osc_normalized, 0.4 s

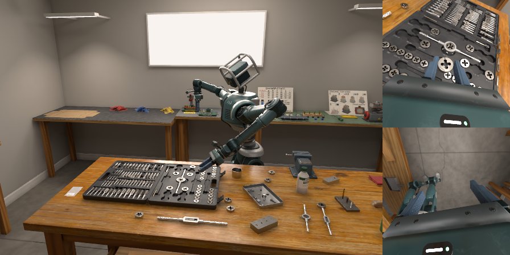R 301 -368 241, 0 1 -100, 0 -100 -1, 110. L 353 494 105, 82 5 -57, 6 -100 0, 37. Base. Camera 505 1869 756, -6 -95 -29, -100 7 -1

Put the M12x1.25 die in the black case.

[0.000, 0.000, 0.000, 0.000, 0.000, 0.000, -1.00, 0.199, -0.516, -0.022, 0.003, -0.005, -0.260, 0.51, 0.000, 0.000, 0.000]
